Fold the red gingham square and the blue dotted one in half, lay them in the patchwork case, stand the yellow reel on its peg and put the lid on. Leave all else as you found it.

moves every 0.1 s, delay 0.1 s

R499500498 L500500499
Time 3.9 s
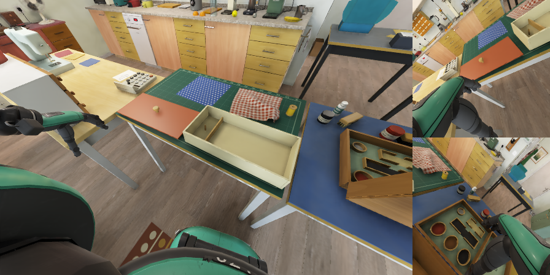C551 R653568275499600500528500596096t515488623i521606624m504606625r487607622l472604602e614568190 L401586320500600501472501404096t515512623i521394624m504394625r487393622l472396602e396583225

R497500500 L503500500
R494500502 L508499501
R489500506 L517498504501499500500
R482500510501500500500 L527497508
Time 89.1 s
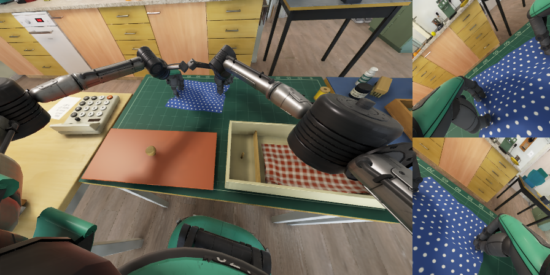C556 R511601381500600503518497598000t514542626i523546624m507548625r490541557l478542551e546545278 L461601385501600501482501402034t515478624i523428625m506429625r490460566l479461559e401540294

hold
hold
hold
hold
hold
hold
Lt497506500
hold
hold
hold
hold
Lt498505501
hold
hold
hold
hold
Lt498505500
hold
hold
hold
hold
hold
hold
hold
Lt499504500
hold
Lt499504501
hold
hold
hold
hold
hold
hold
Lt498504500
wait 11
Lt499503501
hold
hold
hold
hold
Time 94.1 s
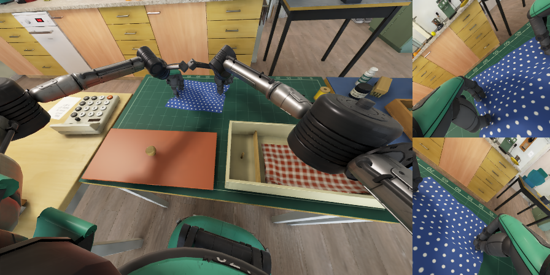C556 R511601381500600503518497598000t514542626i523546624m507548625r490543556l478542551e546545278 L461601385501600501482501402034t515478624i523428625m506429625r490460566l479461559e401540294

hold
hold
Lt498503500
hold
hold
hold
hold
hold
Lt499503500
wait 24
R502498497 L499499499t499502500
R502493497t503527489i497491496m497489494 L499494499
R501489497t503524491i498492496m498490495 L499489499
R500487495t503521493i499493497m497491496e497491501 L500488498t500499500
Rt502520493i499493497m497492496 L500492498t501498500
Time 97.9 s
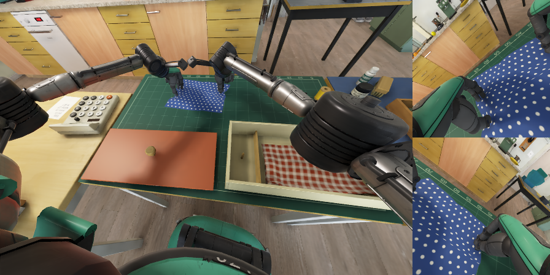C556 R511598381500600503518497598000t514542626i522547624m508549626r490543556l478542551e547544277 L461599384501600501482501402036t514480624i523428625m506429625r490460566l479461559e401539292

Rt500503499i500505501m498502499r500500501l500500501
R501500496t501500498i500505501r500499504l501498504
R501500496i501505501r500498506l501498505
Rr500499506l501498505
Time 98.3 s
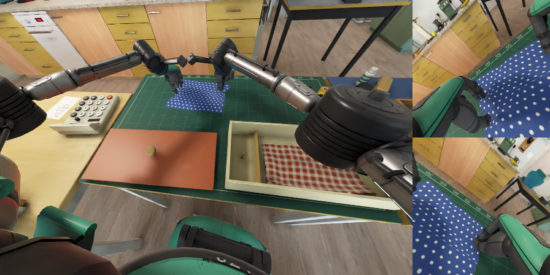C556 R511596381500600503518497598000t514541625i523547625m506551625r490542558l478541553e548543278 L461597384501600501482501402035t515478624i523428625m506429625r490460566l479461559e401539293

Rt502505498i501502500m500499500r500499504
Rt502506498r500500501l500500501
Rr500500499l500500499
hold
Rm500499499
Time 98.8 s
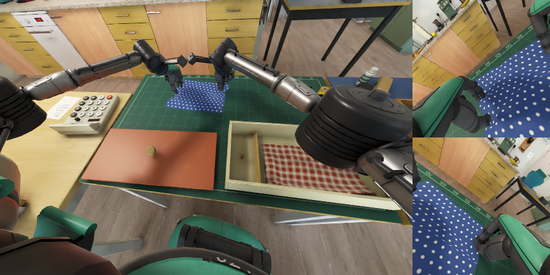C556 R511596381500600503518497598000t514541624i523547624m506550625r490541562l479539557e548543278 L461597384501600501482501402035t515478624i523428625m506429625r490460566l479461559e401539293

hold
Ri501503500l500501500
Rm500498500
Rr500501499l500500499
hold
Rt501504499i501503501l501500500
Ri501504501m500499500r500500501
Rm500499499
Rr500499501l500500501
hold
Ri501503500
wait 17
R498499493500498500500t501503499i502507502m499500500 L503500500500501500500t500496500i500504500m500504500
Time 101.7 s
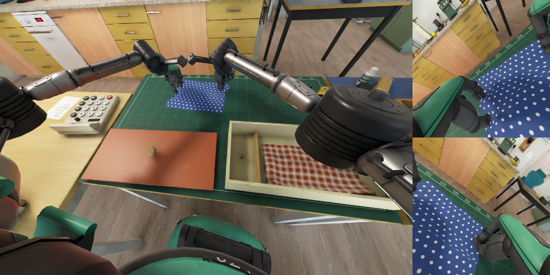C556 R511596381500600503518497598000t514541624i524547625m506550625r490540563l479540557e548543278 L461597384501600501482501402035t515478624i523428625m506429625r490460566l479461559e401539293

R494499489500496500500t501497499i503509501m500505500r500500501l500500501 L507500503500502500500
R489500484500493500500t501489499i502510500m500511500r500500502l500500502 L513500508500504500500t500496500i500504500m501505500
R484500479499490500500t500487500i501514500m500513500e512502500 L518500511500506500500t500496500i500504500m501504500
R479499473499487500500i499511500r500500502e515498500 L523500515500508501500t500499500i500501500m501500500
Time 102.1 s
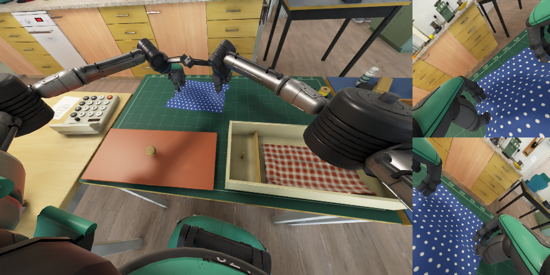C556 R507597377500600503511497599008t515534623i526556625m506558625r490540564l478540558e552544278 L465597387501600500478500403026t515474624i523433625m506434625r490460566l479461559e403539295

R476499470499486500500e514499499 L525500516500508501500t500494499i500503499m500503499r500500499
R477501471499486500500t500499500l501499501e509503499 L525500516500508500500t500499500i500502500m499501500r499500500
R479504474498487500500e504506499 L522504513500507500500t500495499i500502500m499503499
R485506481498491500500e500506499 L516505509501505500500t501487496i499506499m499506498r500500498l500499498
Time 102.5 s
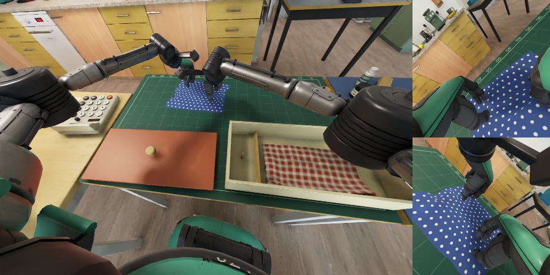C556 R498597366500600502491498600022t515528624i525565626m506564625r490540566l479539560e560543278 L475597394500600499467499406019t515470624i523436625m506436625r490460566l479461559e414540301

R489507487499494501500i499499500 L510507505501503500500t500499500i500501500m500501500r501500500l500499500
R494507492t500501501 L505507502t499505502i501498501m501497502r500500501l500500501
R498505496500499500500 L502505500
R500503498 L500502498t500504501
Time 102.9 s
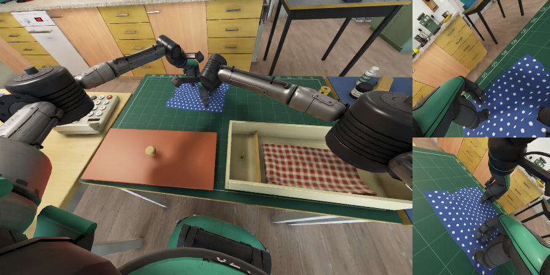C556 R494600361499600500484499599021t515528624i524565626m506564625r490540566l479539560e561545277 L479600397500600500463500407017t515468624i524437625m506437625r490460566l478461560e420541303

hold
hold
L500500498
L500501498
R500503498 L500504498
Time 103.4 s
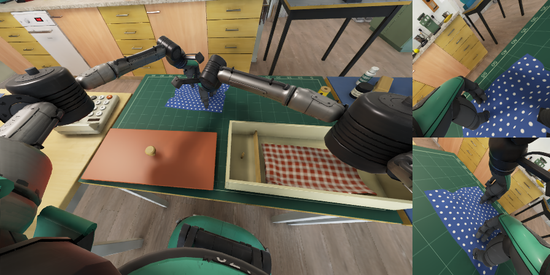C556 R494600361500600500483500599021t515529625i524564626m506564625r490540566l479539560e561545277 L479600397500600500463500407020t515471624i524436626m507435626r490460566l478461560e420542303

R500507498 L500507498
R500510498 L499509498
R501511498 L499511497i500499500
R501510499t501500500 L499510498m499500500
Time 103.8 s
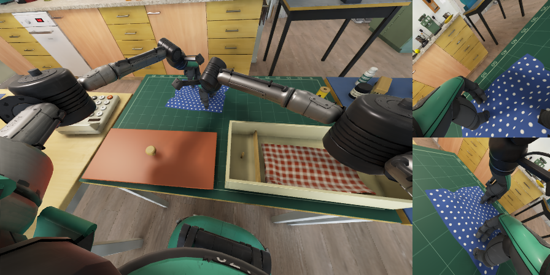C556 R494601362500600501483499599020t514530624i524564626m506564625r490540566l479539560e561546278 L479601398500600501463501407019t515470624i524436625m507436626r490460566l478461560e421543304

hold
R501509500
hold
Rt502499500 Li500499500
hold
R501509499
R500508495 L499509498m500499500
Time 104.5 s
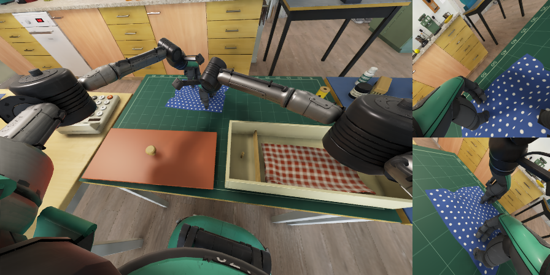C556 R494601362499600501483499599020t514529624i524564625m506564625r490540566l479539560e561547278 L479601398500600501463501407020t515470624i524436625m506436625r490460566l478461560e421543305

R500508490t502499501i500499500
R499508487 L499508498i500499501m501499500
R498508485
R497508484i500492498
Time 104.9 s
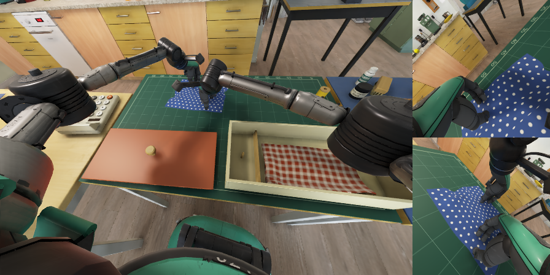C556 R494601360499600502484498599022t516531624i524570627m506564625r490540566l479539560e563547277 L479601398500600501463501407020t515471624i523436625m506436625r490460566l478461560e421543304

R497508484t500497501i499490498 Lm500501500
R497508484i499488497 Lt501500501
R498507484t500494501
R499507484t501492502i499491498 L498507498t502500500
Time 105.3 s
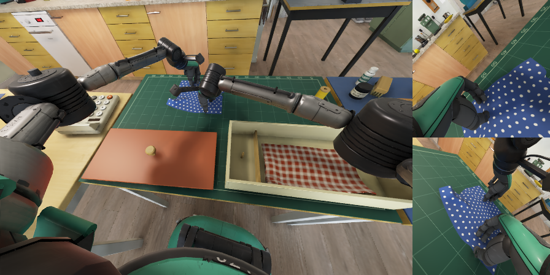C556 R493601355499600502484498599016t515534624i524566626m506564625r490540566l479539560e566548276 L479601398500600501463501407020t514471624i523437625m507436625r490460566l478461560e421543304

R498507485t501490502i500501501 Li501498500
R498508485t501490502i500504502m501497500 L499508498
R498508485t501489502i500505501m501496500
Rt500489502 Li500497501
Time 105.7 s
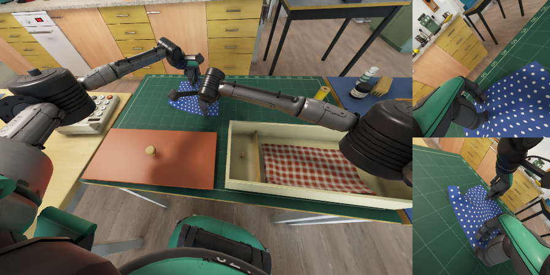C556 R493601350500600502484498599016t515533624i523561625m506567626r490540566l479539560e568548276 L479601398500600501463501407020t515471624i524436625m507436625r490460566l478461560e421542304

R499508493t500489502m500494499
hold
Rt500489502m500494499
Rt500488502
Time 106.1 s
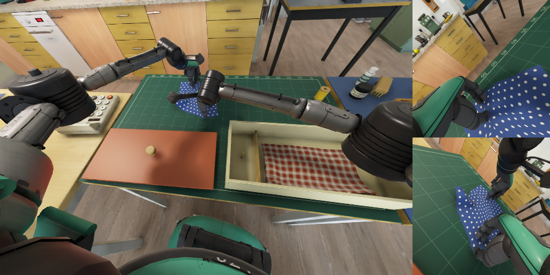C556 R493601348500600502484498599017t515532624i523564625m507564625r490540566l479539560e569548275 L479601398500600501463501407020t515471624i524436625m507436625r490460566l478461560e421543304

Rt501487502m500501500
Rt501486502m500503500
Rt501485502 L499507498
R501504496i501500500 L499504498
